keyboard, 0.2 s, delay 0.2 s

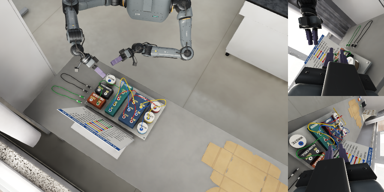R -203 1233 714, 68 60 -42, 30 -75 -59, 21. L -154 1325 863, -79 0 -61, -26 90 35, 20. Base. Camera 2249, 4 91 42, 100 -4 0

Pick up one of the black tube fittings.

R> a36 f16 w14 k13 q11 j7 L> a28 f2 w5 k5 l4
